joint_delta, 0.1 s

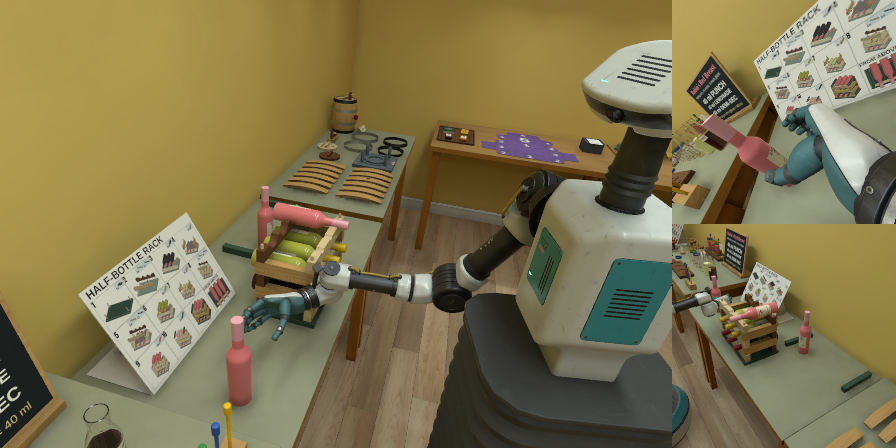R joints 17 15 75 82 -39 9, 596 -170 142, 31 91 -26, 95 -32 0, 76, tips 15 1 125, 21 92 125, 4 93 126, -13 93 121, -27 93 108. Torso joints 441. Base. Camera 408 635 902, 2 -88 -48, -99 -7 7

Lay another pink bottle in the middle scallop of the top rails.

R510478478491506483500t500500500i500500500m500500500r500500500l500502499 B500500500
